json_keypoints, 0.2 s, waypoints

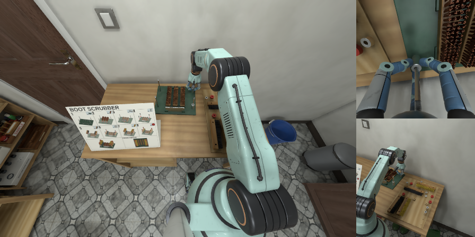R 655 100 59, 2 0 -100, 65 76 2, 16, tips 0 -15 146, 14 9 146, -15 9 146. Base. Head 0 62. Camera 35 210 741, 47 0 -88, 0 -100 0
{"arm": {"points": [652.4, 98.9, 179.1, 642.9, 85.7, 58.8, 666.4, 113.4, 59.4], "thumb": [0.0, -14.8, 146.4], "index": [14.1, 8.9, 146.4], "middle": [-14.6, 9.0, 146.4]}, "base": [0.0, 0.0, 0.000], "head": [0.001, 1.082]}

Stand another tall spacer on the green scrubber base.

{"arm": {"points": [651.1, 99.0, 175.2, 646.7, 91.4, 55.1, 660.6, 107.8, 55.4], "thumb": [0.0, -8.5, 143.9], "index": [6.3, 5.1, 143.1], "middle": [-6.1, 4.2, 142.4]}, "base": [0.0, -0.1, 0.000]}
